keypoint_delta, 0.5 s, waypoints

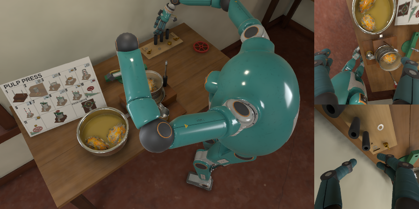R 11 970 1245, -48 87 -6, 12 0 -99, 47, tips 0 -32 145, 12 32 146, -12 32 146. L -85 726 556, -1 100 0, -38 0 93, 126, tips 0 88 137, 12 -87 139, -12 -87 139. Base. Camera 1104, 2 83 56, 100 -2 0

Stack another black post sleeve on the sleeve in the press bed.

R503560500500500495498500506t500502500i500497500m500497500 L500500500t500499501i500501500m500501500 B500500500
